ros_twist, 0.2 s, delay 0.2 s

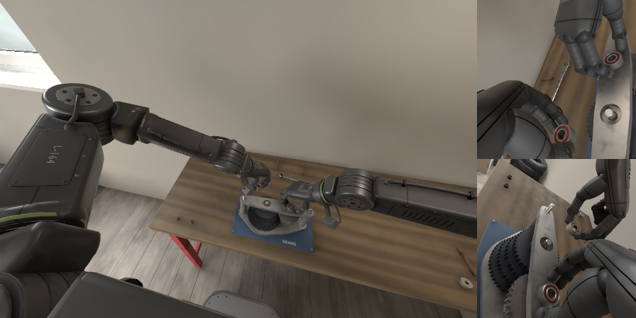R 416 -85 946, 0 0 -100, 44 90 0, 30, tips 12 18 105, 19 61 106, 5 60 106, -8 35 50, -18 35 45. L 456 28 963, 0 0 -100, -70 72 0, 17, tips 13 -24 104, 20 -54 105, 6 -53 105, -8 -36 47, -18 -35 43. Base. Camera 132 18 1424, 67 16 -72, 23 -97 0

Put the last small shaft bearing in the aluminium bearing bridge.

right_twist: {linear: {x: 0.000, y: 0.000, z: 0.045}, angular: {x: 0.00, y: 0.00, z: 0.00}}
right_gripper: {position: 0.025}
right_thumb: {thumb_x: -0.002, thumb_y: 0.018, thumb_z: 0.000}
right_index: {index_x: -0.004, index_y: -0.018, index_z: 0.000}
right_middle: {middle_x: 0.000, middle_y: -0.017, middle_z: 0.000}
right_ring: {ring_x: 0.000, ring_y: 0.000, ring_z: 0.000}
right_little: {little_x: 0.000, little_y: 0.000, little_z: 0.000}
left_twist: {linear: {x: 0.000, y: 0.000, z: 0.000}, angular: {x: 0.00, y: 0.00, z: 0.00}}
left_gripper: {position: 0.002}
left_thumb: {thumb_x: 0.000, thumb_y: 0.000, thumb_z: 0.000}
left_index: {index_x: 0.000, index_y: 0.000, index_z: 0.000}
left_middle: {middle_x: 0.000, middle_y: 0.000, middle_z: 0.000}
left_ring: {ring_x: 0.000, ring_y: 0.000, ring_z: 0.000}
left_little: {little_x: 0.000, little_y: 0.000, little_z: 0.000}
cmd_vel: {linear: {x: 0.000, y: 0.000}, angular: {z: 0.00}}
